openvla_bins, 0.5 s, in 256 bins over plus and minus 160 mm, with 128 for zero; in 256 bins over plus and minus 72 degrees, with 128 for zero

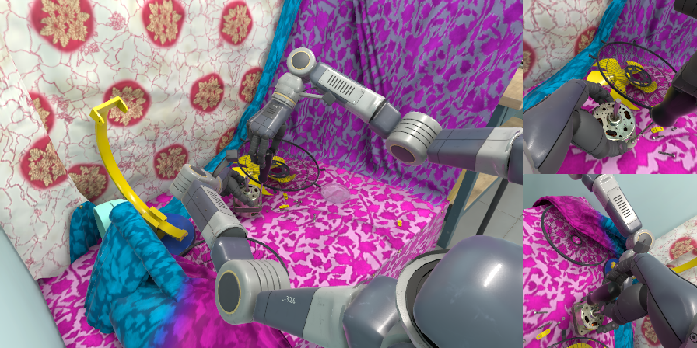R 10 -37 874, -13 81 57, -63 37 -68, 21, tips 15 29 124, 24 66 126, 6 63 125, -10 43 56, -22 42 51. L -42 52 971, 63 50 59, 28 56 -78, 68, tips 15 -6 125, 23 -88 125, 6 -89 126, -11 -43 56, -22 -42 51. Camera 675, -2 -81 -59

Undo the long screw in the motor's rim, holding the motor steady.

128 128 128 128 128 128 108 128 116 128 128 138 128 128 140 128 128 127 130 128 127 129 128 128 128 128 128 128 142 128 128 128 128 128 128 128 128 128 128 128 128 128 128 128
